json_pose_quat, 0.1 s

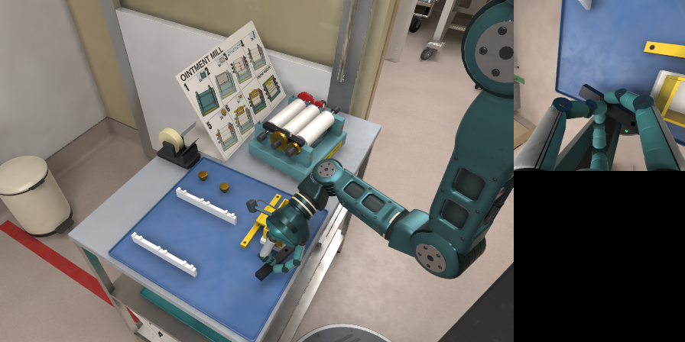R 243 211 67, -13 42 -90, 26 -86 -44, 9, tips 0 4 138, 15 9 150, -15 8 150. Base. Camera -151 412 825, 64 -27 -72, -39 -92 0
{"arm": {"position": [0.243, 0.211, 0.067], "rotation": [0.222, -0.964, -0.145, 0.033], "gripper": 0.009, "thumb": [0.000, 0.004, 0.138], "index": [0.015, 0.009, 0.150], "middle": [-0.015, 0.008, 0.150]}, "base": [0.000, 0.000, 0.000]}

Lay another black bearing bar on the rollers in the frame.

{"arm": {"position": [0.246, 0.208, 0.082], "rotation": [0.222, -0.965, -0.136, 0.031], "gripper": 0.008, "thumb": [0.000, 0.002, 0.141], "index": [-0.015, -0.009, 0.127], "middle": [0.016, -0.009, 0.127]}}
